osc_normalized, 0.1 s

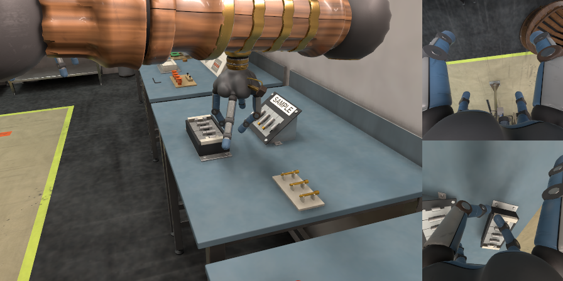R 720 -82 104, -2 3 -100, -40 92 4, 15, tips 0 -18 177, 142 0 161, 0 17 176, -144 0 160. L 503 523 257, 0 0 -100, 0 -100 0, 195, tips 0 110 179, 110 0 179, 0 -110 179, -110 0 179. Base. Camera -27 -573 521, 70 55 -46, 60 -80 -4

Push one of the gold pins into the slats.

[-0.037, -0.137, -0.008, 0.003, 0.018, -0.124, 0.84, 0.000, 0.024, -0.015, -0.006, 0.000, 0.005, 0.000, -0.029, -0.018, 0.008, 0.000, 0.003, 0.000, 0.000, 0.000, 0.000, 0.000, 0.000, -1.00, 0.000, 0.000, 0.000, 0.000, 0.000, 0.000, 0.000, 0.000, 0.000, 0.000, 0.000, 0.000, 0.000, 0.000, 0.000]
